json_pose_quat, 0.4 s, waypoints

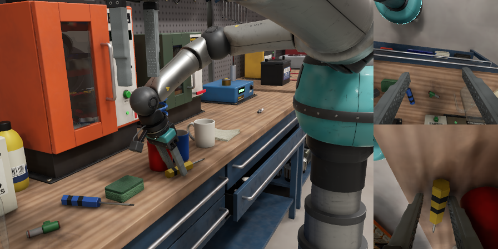R 393 -105 18, -18 -39 -90, 91 -42 0, 38. L 295 267 327, 0 0 -100, 0 100 0, 80. Camera 66 716 384, 32 -91 -26, -94 -33 -4
{"right": {"position": [0.393, -0.105, 0.018], "rotation": [0.120, 0.823, 0.524, -0.183], "gripper": 0.038}, "left": {"position": [0.295, 0.267, 0.327], "rotation": [0.001, 0.000, 1.000, -0.001], "gripper": 0.080}}

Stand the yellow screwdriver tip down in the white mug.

{"right": {"gripper": 0.000}}
